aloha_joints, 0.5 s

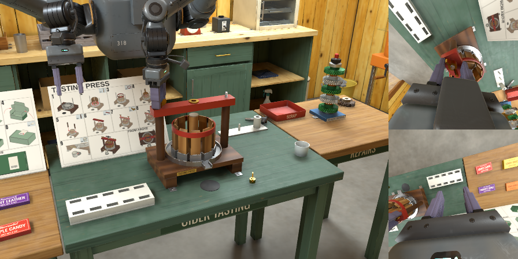R joints 136 53 -120 115 -76 9 -32, 507 -299 1150, 34 -1 -94, 0 -100 1, 47. L joints 124 2 -117 101 -58 28 63, 429 -25 1050, 0 0 -100, -81 59 0, 40. Torso joints 583. Base. Camera 1601 -339 1518, -85 32 -42, 35 94 1
[2.162, 0.043, -2.050, 1.764, -1.019, 0.495, 1.092, 0.43, 2.366, 0.933, -2.099, 2.003, -1.319, 0.163, -0.552, 0.50, 0.583, 0.000, 0.000, 0.000]

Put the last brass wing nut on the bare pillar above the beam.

[2.206, 0.057, -2.025, 1.760, -1.047, 0.544, 1.071, 0.43, 2.366, 0.933, -2.099, 2.003, -1.319, 0.163, -0.551, 0.50, 0.583, 0.000, 0.000, 0.000]
